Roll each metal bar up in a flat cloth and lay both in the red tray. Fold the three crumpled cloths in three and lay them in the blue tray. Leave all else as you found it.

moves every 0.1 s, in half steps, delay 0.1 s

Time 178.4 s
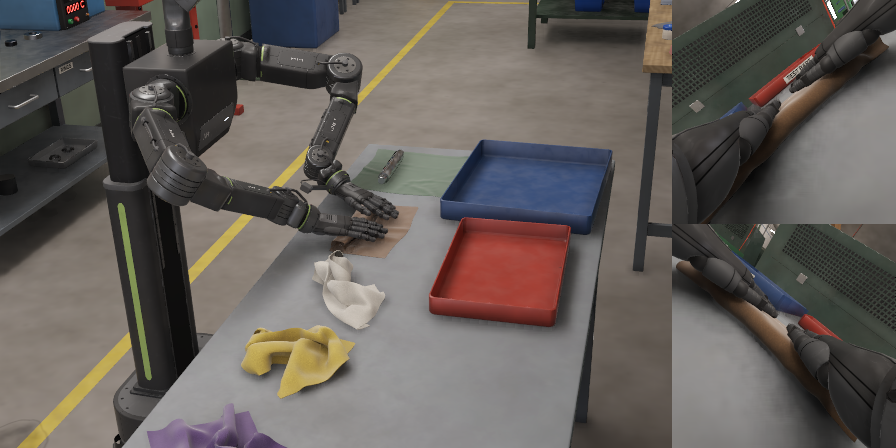C525 R495741729535593512594465498025t546587562i523621581m504630584r485622582l467604571e412670678 L503741755522593469422535552023t545412562i522381583m503371586r485378582l467397571e494673845

R473502508t502499502e488502497 L474500510t502502502
R472502510e486504496 L472502510
R472502510t500499502e486504496 L472502510t501502502
R474502510500500500500e488504497 L472502510
R473502508t500499502e488502497 L472502510
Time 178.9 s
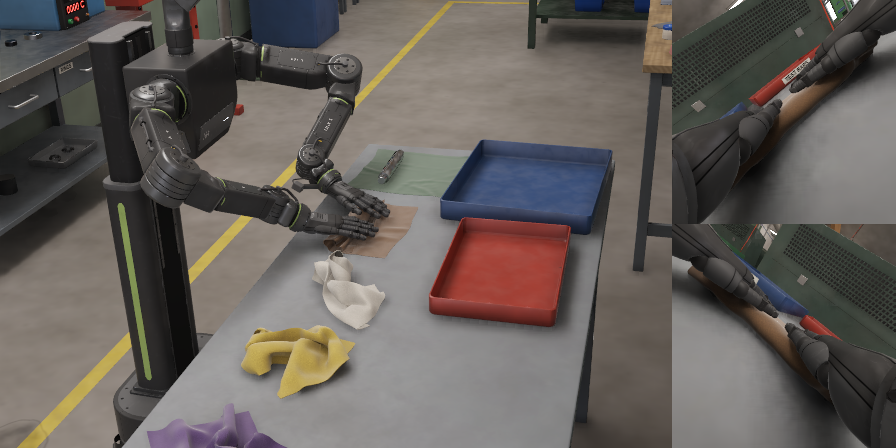C525 R490740731535593512594465498026t547587562i523621581m504630584r485622582l467604571e409671677 L498740757522593469422536552024t547413562i522381583m503371586r485378582l467397571e494674846

R472502510e488502497 L472502510t500501502
R469502511e488502497 L472502510t502502502
R471502511t499499502 L472502510t501501502
R472502510t500499502 L471502511
R472502510t499499502 L471502511t500501502
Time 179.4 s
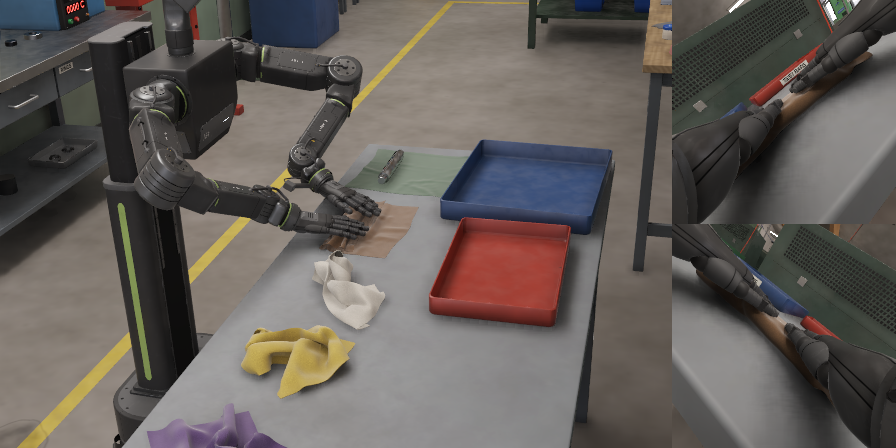C525 R484740733535593512593465497026t548587563i523621581m504630584r485622582l467604571e406671677 L493740758522593469422536552026t548413563i522379582m503371586r485378582l467397571e494675846

R472500510t499500501 L472504510t499500501i501499498
R474500510t499501500 L472502510t499499499i500499498
R474500510t500501498 L472502510i500499498e499502493
R474500510 L472502510
R474498509m499499500 L474502510i500501500l500500501
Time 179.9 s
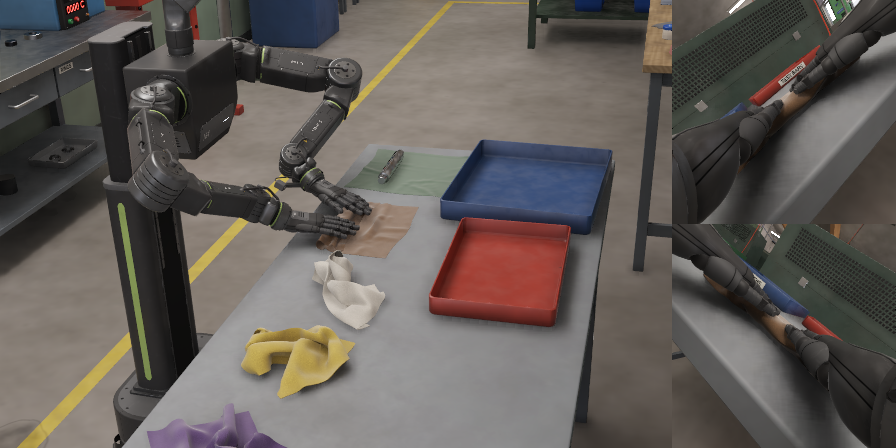C525 R479740734535593512594465498026t547587563i523621581m504631584r485622582l467604571e403672676 L488740760522593469423536552026t547413563i522378580m503371586r485378582l467397571e494676846

R474498509r501499500 L474500510i501501499
R474498510m499499501 L474500510i501501500
R474500509m500499500 L474502509i501499497l499501501
R476498509m500500499r500501500 L474502509i500498496
R476498509m500500498 L472500510i500497494l499501502e500496489
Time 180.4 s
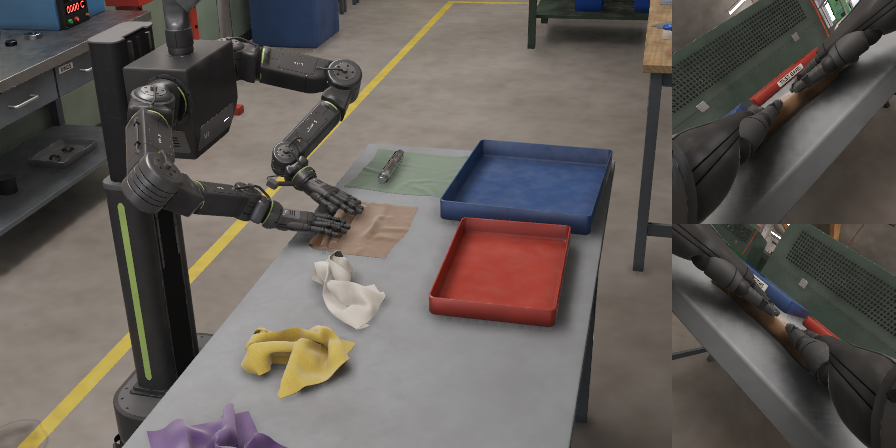C525 R474740736535593512594465498025t547587562i523621581m503629586r486621582l467604571e399672676 L483740762522593470423536552025t547413563i523379581m503371586r485378582l466395570e494677845

R476498509m500500497 L472498510i500496493l500502503e504470471
R474498510m500501496 L467498505498502504500i501496493e503434438
R476498509m500502496r499501499 L463500499i500498496l501504504e490378378
R476496509m500500501 L473500508501500503500i500500499l501504504e466342346
R476496509m500500501 L483498514i500501501e454358360
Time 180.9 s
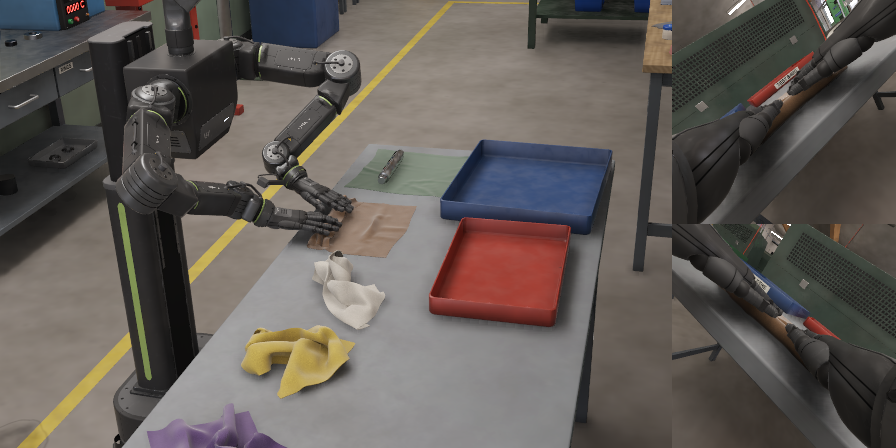C525 R469739737535593512594465498026t547587562i523621581m503630582r485623580l466604571e397673675 L476739762521592468423536553027t547413563i523377578m503371586r485378582l466396570e494669836

R477496508m500498503l500499501 L490496518e455402402
Rr500499500 L494498513503498499500
R493498506r500499500
Rr500499500l501499502 Ll500501501
Rr500499500 L498500504l500500501
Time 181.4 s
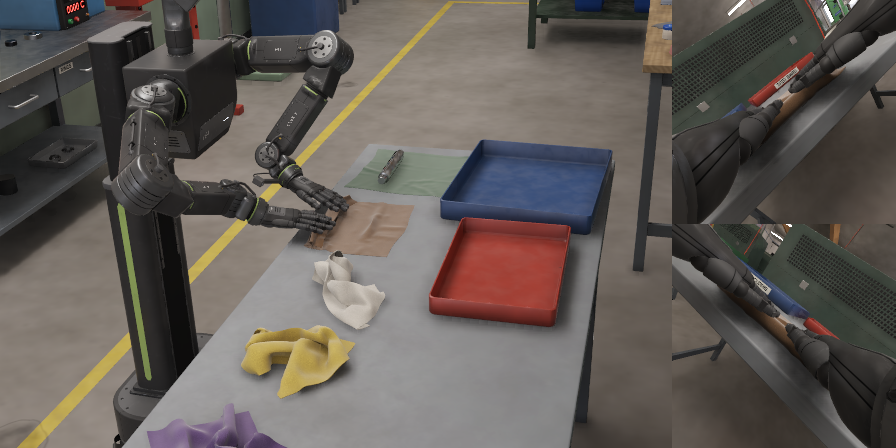C525 R466739738535593512594465498025t547587562i523621581m503629585r485623581l466604571e395673675 L475739764522593469423536553026t547413563i523379581m503371586r485378582l467398573e487650817

Rr500499499 Li499498497
Rr500500498l501500500 Ll500500501
Rr500499499 Li499498496l500501501
Rr500502496 Li500498497l500501500
Rr500503494l501500499 Li500499498
Rr500503493 Ll499501500
Rr500503493l500500499 Ll499502501
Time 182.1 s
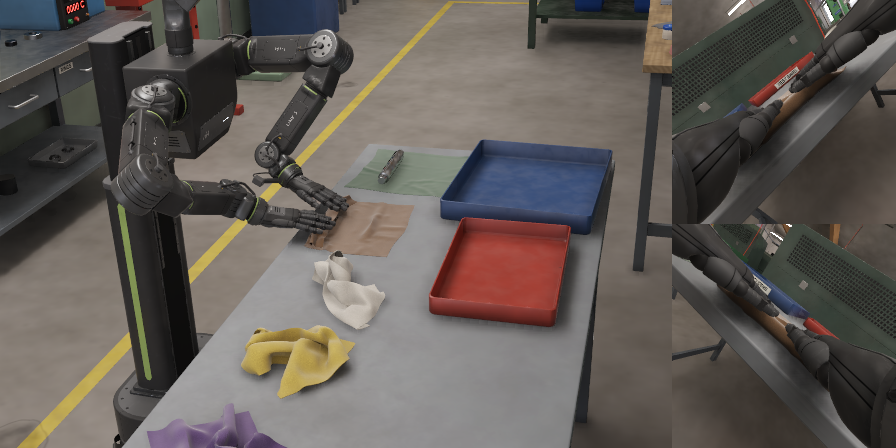C525 R466739738535593512594465498025t547587562i523621581m503629585r485624580l466603572e395673675 L475739764522593470423536553025t547413563i522379581m503371586r485378582l467396571e487649817

Rr500501498l501500499
Rr500499503l501500498 Li501498498
Rr500497505l501501497
Rr500496506l501501496 Ll500503501
Rl501502495
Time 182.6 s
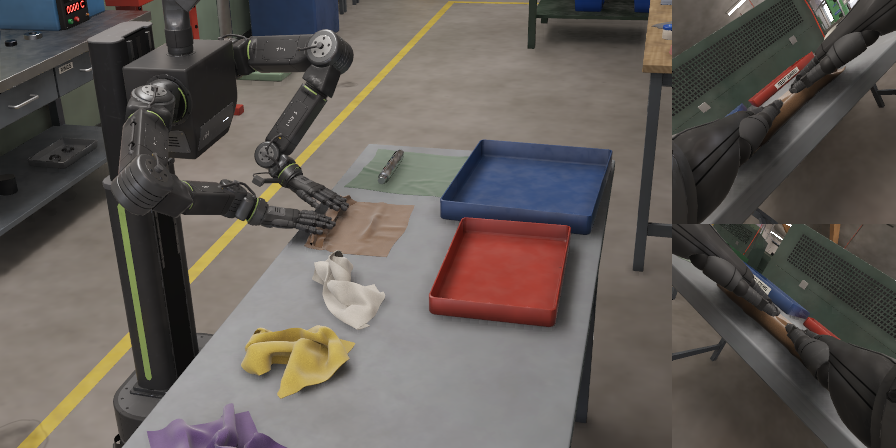C525 R466739738535593512594465497025t547587562i523621581m503629585r485624579l466604571e395673675 L475739764522593470423536553026t547413563i523378580m503371586r485378582l466396571e487649817

Rl501502494 Ll500501499
Rr500499501l500500498 Li500501501l500500499
Rl500498503
Rl500498504 Ll501500501
Rl500499504 Li500501501
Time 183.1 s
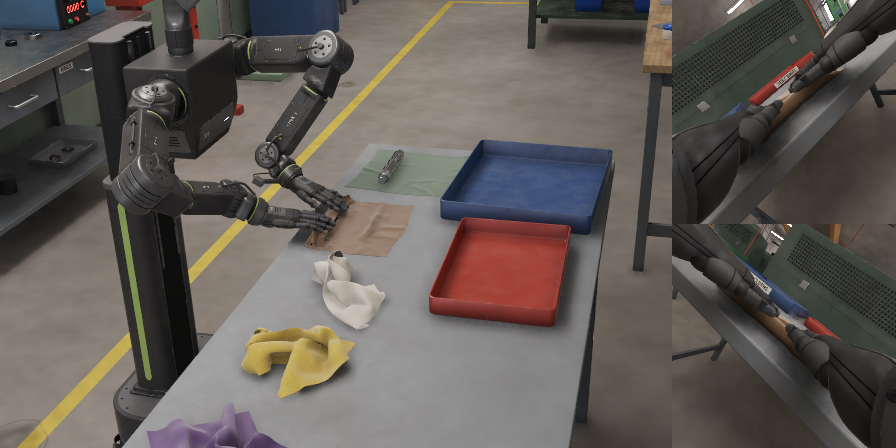C525 R466739738535593512594465498025t547587562i523621581m503629585r485622582l467604568e395673675 L475739764521593470423535553026t547413563i523379581m503371586r485378582l466398571e487650817

R499500502l500499503 L499500502
Rl500498503 Ll500500501
R498502504l500498502 L499502502
Ll500499500
R499504502l501499502 Ll499499500
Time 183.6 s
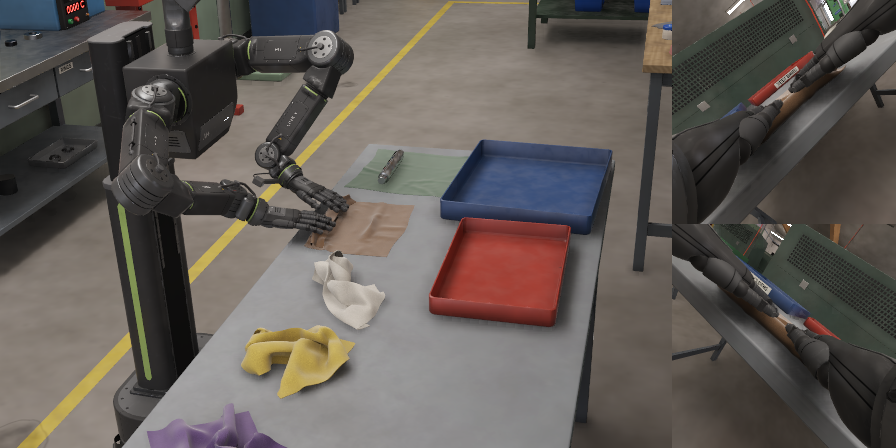C525 R466739738535593512594465498025t547587562i523621581m503629585r485622582l466603571e395673675 L475739764522593470423535553025t547413563i523380582m503371586r485378582l467397572e487650817

L499502502
L499504502
R499502502 L501504503l500503503e505512509
R502502501i500499501l501499502 L502504501l501503503e509514515
R504502500 L504504502e511518520
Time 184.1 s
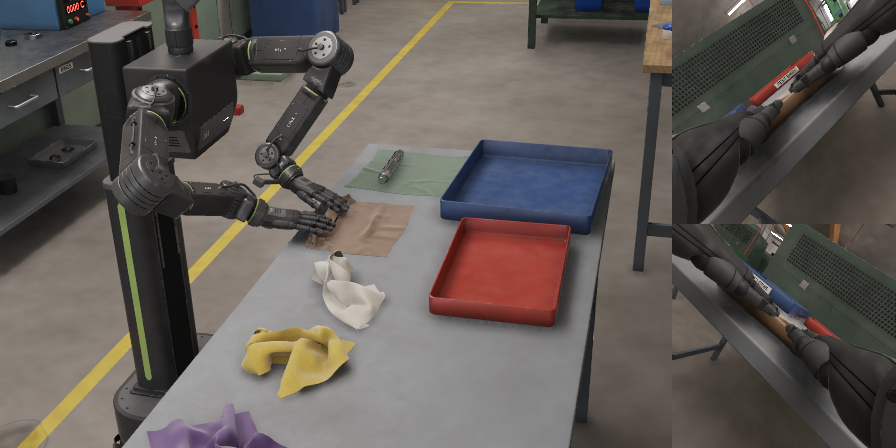C525 R466739738535593512594465498025t547587562i523621580m503629585r485623581l466603572e395673675 L475739764522593470423536553025t547413563i523380582m503371586r485378582l466395570e487650817

R506502501i499498502l501500500 L504506500l501504504e511520520
R507502499r500498502 L505508498l500502501e514520523
R509504500 L508508497l500504504e513524525
R512504498l500501498 L510508498l499501500e511524524
R512504497i499498502 L512508498l500504503e512520527
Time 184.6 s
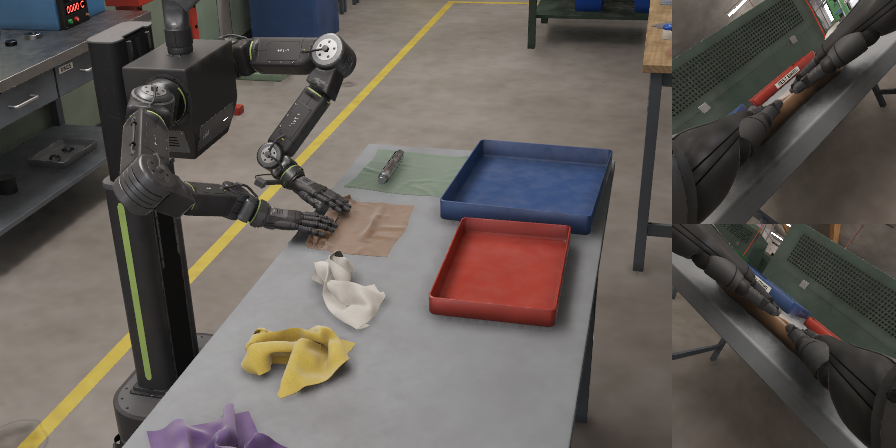C525 R467740738535593512594465498025t547587562i522621580m503629585r485622582l467602574e396673675 L476739764523593470423536553025t547413563i523380582m503371586r485378582l467396571e489653821

R514502497l500502497 L512508497l499501500e512518527
R514502497 L512508497l499504503e510522526
R514502497i500499502l499502497 L512508497l499502499e510520526
R515502496i500499502 L514508497l499501499e509524526
R517502496 L517506496l499500498e510522528
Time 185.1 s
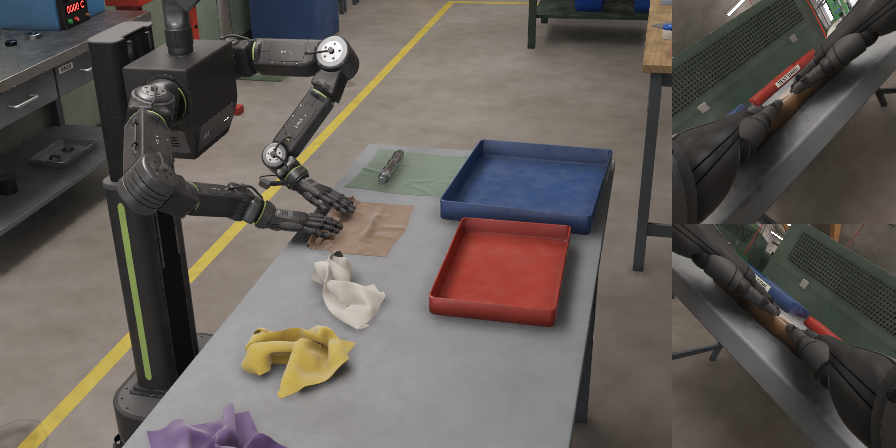C525 R470740737535593512594465498025t547587562i522620581m503629585r485621582l467602574e397673675 L479740763523593470423536553025t547413563i523380582m503371586r485378582l466398572e491656825

R519500495 L519502495l500499498e510516528
R519500495 L519500495l501499500e510514528
R519500495r500501500 L519500495t499500500e507516525
R519500495 L522500494e507514525
R522500494 L522500494l500501501e506512522
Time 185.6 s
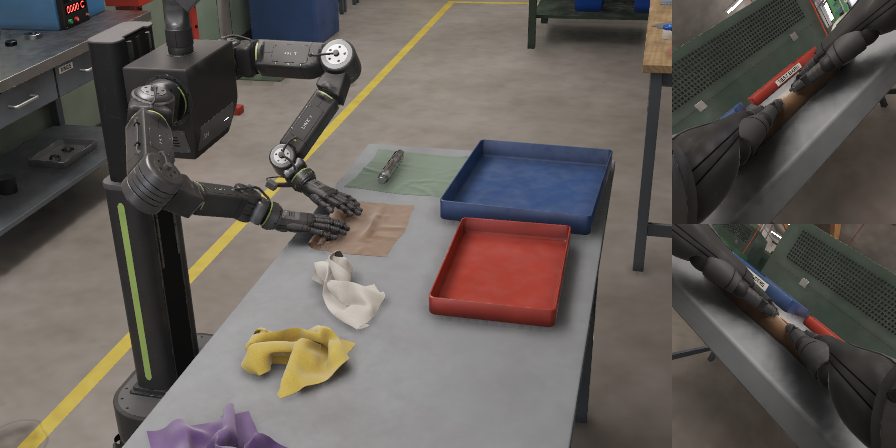C525 R474741736535593512594465498025t547587562i522620582m503629585r485622582l467602574e399673676 L483741762522593470423535553025t548413562i523380582m503371586r485378582l466397571e493660830

R522502494i500500499r500500499 L524502495t498500501l500500501e506512522
R525502493i500501498r500501498 L525502493e505518524
R525500493t499500501 L525502493t500501502e504518521
R522500494r500501498 L521502496e503516519
Rt498500502r500501499 Lt498500502e502510512
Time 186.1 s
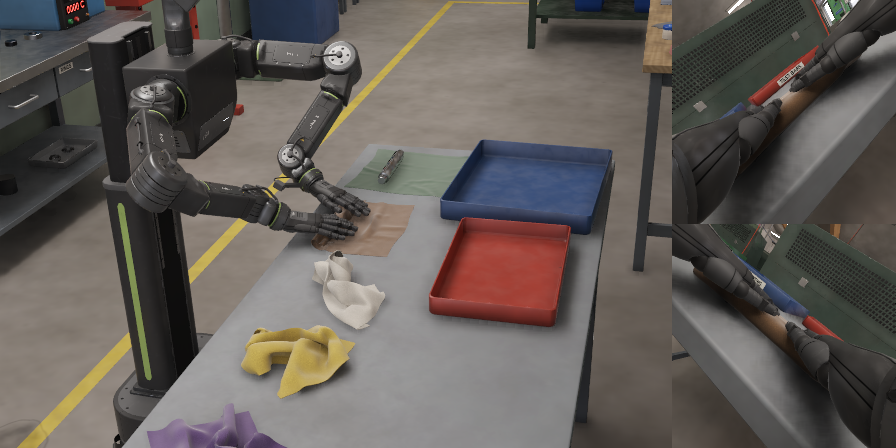C525 R479741734535593512594465498024t548587561i522620581m503629585r485621583l467602574e402672676 L488740760522593469423536553025t547412561i523380582m503371586r485378582l466397572e494663835

Rt497500503r500502498 Ll500500499
Lt498500503
Rt498499503r500502498 Ll500500499
Rt499499503 L499502502
Rt499499503r500501499 Lt497500502
Lt499501503l500500501
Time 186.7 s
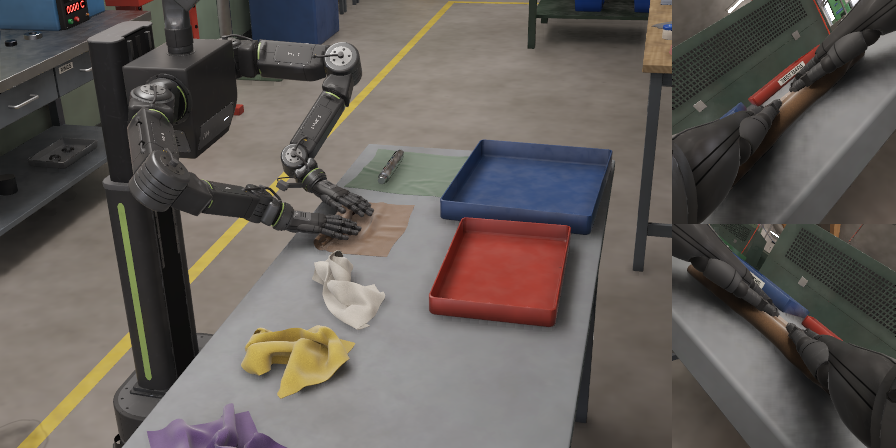C525 R481740734535593512594465498024t547588562i522620581m503629585r485622581l467602573e403672676 L489740760522593469423535553024t546412562i523380582m503371586r485378582l466397571e494664837

Rt499498503 Lt500501503
Rt500498502
Rt499498503 Lt499501503
Lt497501503
Rt500499503
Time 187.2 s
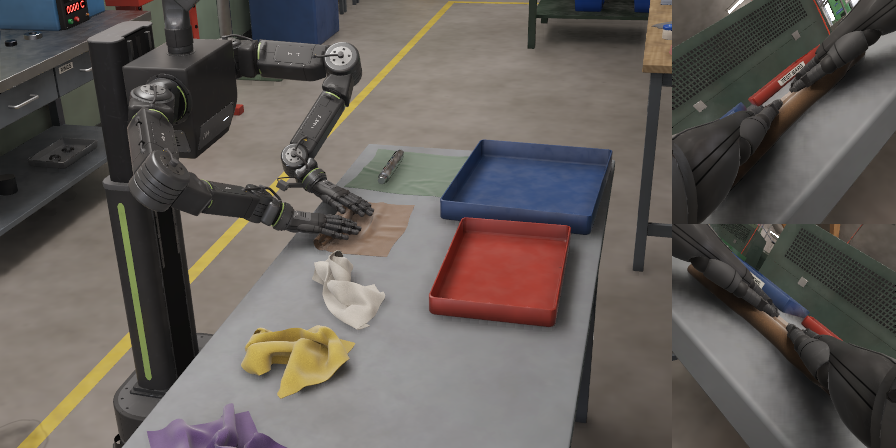C525 R481740734535593512594465497025t546587562i522620581m503629585r485623580l466602573e403672676 L489740760522593469423536553025t547413563i523380582m503371586r485378582l466397572e494664837

Rt499499503 Lt499501502
Lt501502502
Rt500499503 Lt501501502
hold
Lt500501502
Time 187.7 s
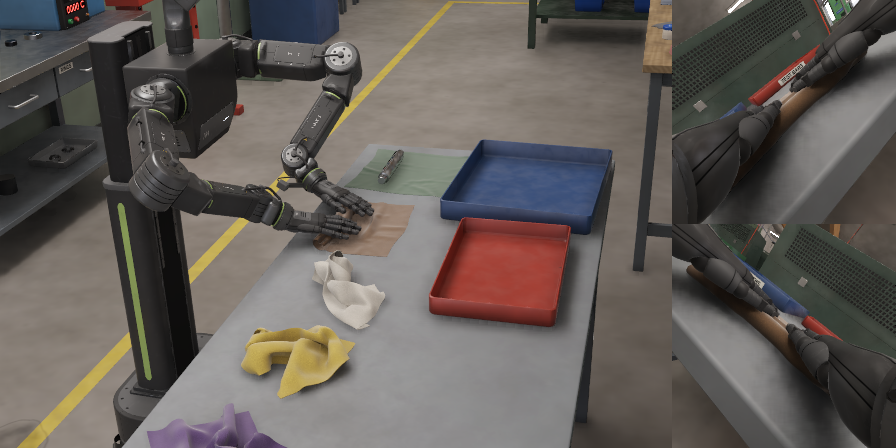C525 R481740734535593512594465498024t547587562i522620581m503629585r485623580l466603572e403672676 L489740760522593469423535552025t546413562i523380582m503371586r485378582l466397572e494664837

Rt500498503
Rt500498503 Lt500502502
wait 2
Lt502502502
Lt503502502
R499504502 Lt504502502
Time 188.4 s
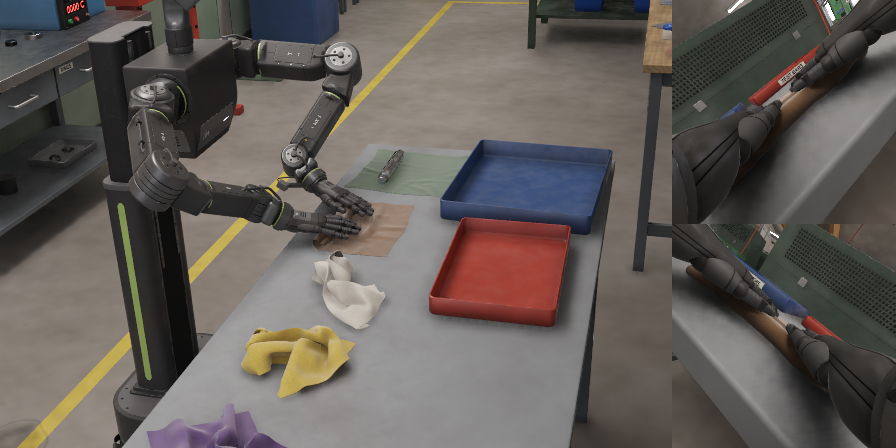C525 R481740734535593513594465497025t546587563i522620581m503629585r485623580l466603572e403672676 L489740760521593469423535552025t546413562i523380582m503371586r485378582l466397572e494664837

Lt500501503
Lt500501503
Lt498501503
hold
Rt501498502
hold
R502504501 L502504501
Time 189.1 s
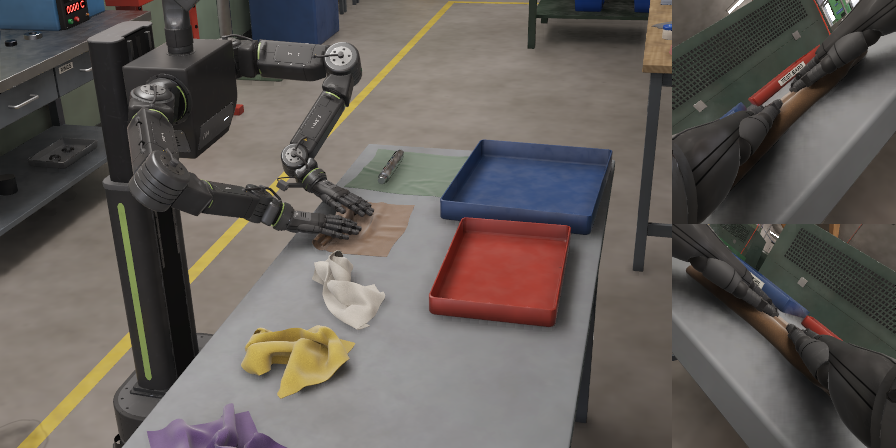C525 R481740734535593513594465497024t546587562i522620581m503629585r485623580l466603572e403672676 L489740760522593469423536552025t547413562i523380582m503371586r485378582l466397572e494664837

R507502499t500499503 L504504500e500510504
R510502498t501498503 L510504498e502514512
R512502497t501498503 L512504497e501520513
R515504496 L514504497
R515504496t501498502 L516504498t499501502
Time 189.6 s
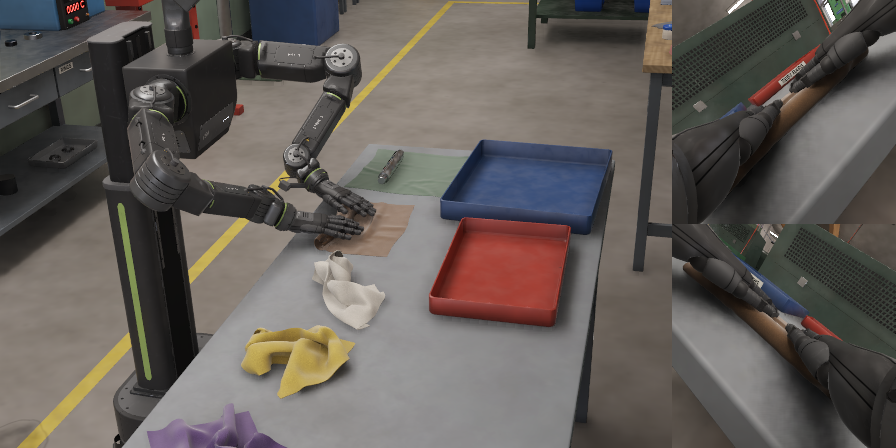C525 R482740733535593513593465497025t547587563i522620581m503629585r485623580l466603572e404672676 L491740759522593469423536552025t547413563i523380582m503371586r485378582l466397572e495665838

R515504496 L517504496
R514504497 L515504496
R514502497 L515504496
R516502498e518494503 L515504496
R517504496t500500501 L516504498
